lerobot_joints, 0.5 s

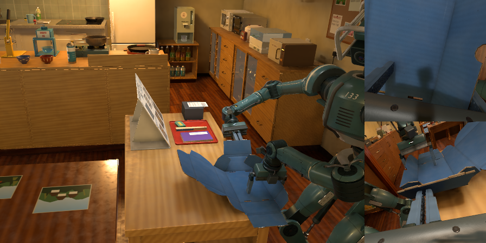R joints 39 64 -59 92 -35 64 -93, 415 -198 166, -3 95 -31, 100 1 -8, 5. L joints 71 33 -93 110 -109 70 -13, 392 50 94, 3 -22 -98, -100 1 -4, 110. Torso joints 353. Base. Camera 882 1077 847, -14 -91 -40, -99 15 3
{"right_j1.pos": 38.7, "right_j2.pos": 63.6, "right_j3.pos": -58.6, "right_j4.pos": 91.8, "right_j5.pos": -34.9, "right_j6.pos": 64.1, "right_j7.pos": -93.1, "right_grip.pos": 4, "left_j1.pos": 71.2, "left_j2.pos": 33.1, "left_j3.pos": -93.1, "left_j4.pos": 109.5, "left_j5.pos": -108.5, "left_j6.pos": 70.3, "left_j7.pos": -13.2, "left_grip.pos": 100, "t1.pos": 353.3, "forward.pos": 0.0, "left.pos": 0.0, "turn_left.pos": 0.0}

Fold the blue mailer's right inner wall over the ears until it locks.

{"right_j1.pos": 48.5, "right_j2.pos": 49.2, "right_j3.pos": -61.4, "right_j4.pos": 67.2, "right_j5.pos": -39.1, "right_j6.pos": 75.8, "right_j7.pos": -86.1, "right_grip.pos": 61, "left_j1.pos": 70.6, "left_j2.pos": 32.8, "left_j3.pos": -93.3, "left_j4.pos": 107.8, "left_j5.pos": -106.7, "left_j6.pos": 70.2, "left_j7.pos": -14.8, "left_grip.pos": 100, "t1.pos": 352.9, "forward.pos": 0.1, "left.pos": 0.0, "turn_left.pos": 0.0}
